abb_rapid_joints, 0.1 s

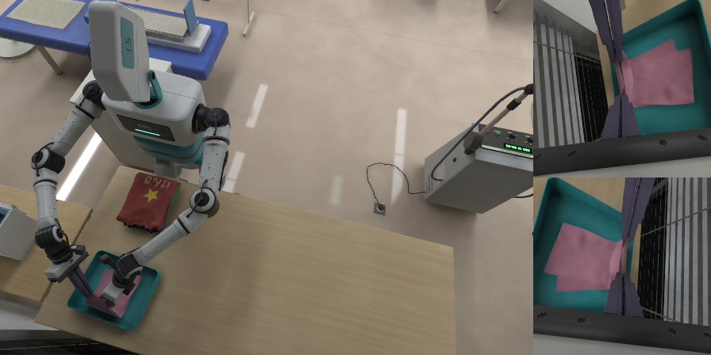R joints 75 19 -73 59 -108 55 -56, 713 -62 905, 48 37 -80, 86 -5 50, 3. L joints 85 14 -94 51 -87 47 -63, 719 34 905, 44 -39 -80, -87 4 -50, 2. Torso joints 353. Base. Camera 680 577 2100, -45 -10 -89, -26 97 2
T_ROB_R: MoveAbsJ [74.8,19.3,-73.2,59.4,-108.3,55.2,-55.6], vmax, fine, tool0;
T_ROB_R: g_MoveTo 2.5;
T_ROB_L: MoveAbsJ [84.9,14.5,-93.7,51.2,-87.0,46.8,-63.3], vmax, fine, tool0;
T_ROB_L: g_MoveTo 2.0;
Set_torso [352.9];
Set_base [0.0,0.0,0.0];

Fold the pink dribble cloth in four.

T_ROB_R: MoveAbsJ [75.4,19.4,-73.1,59.7,-108.1,55.9,-55.4], vmax, fine, tool0;
T_ROB_R: g_MoveTo 0.0;
T_ROB_L: MoveAbsJ [85.6,14.6,-93.5,51.6,-86.9,47.4,-62.9], vmax, fine, tool0;
T_ROB_L: g_MoveTo 0.0;
